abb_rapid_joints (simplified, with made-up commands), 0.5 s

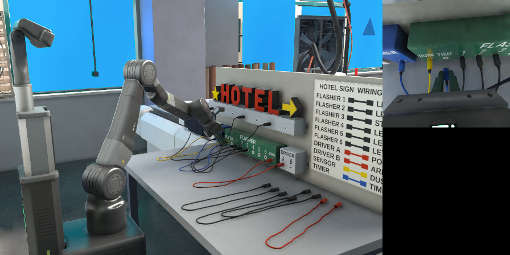R joints -28 37 80 -26 35 45, 685 195 930, 57 1 -82, 1 -100 0, 12. Torso joints 337. Base. Camera -210 -1261 1383, 44 87 -21, 89 -45 -2
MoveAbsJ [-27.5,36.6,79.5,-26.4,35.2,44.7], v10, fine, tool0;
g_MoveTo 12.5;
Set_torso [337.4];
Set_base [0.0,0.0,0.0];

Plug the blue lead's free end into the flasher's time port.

MoveAbsJ [-27.1,37.6,77.9,-26.0,35.8,44.2], v20, fine, tool0;
g_MoveTo 0.0;
Set_base [-0.1,0.0,0.0];
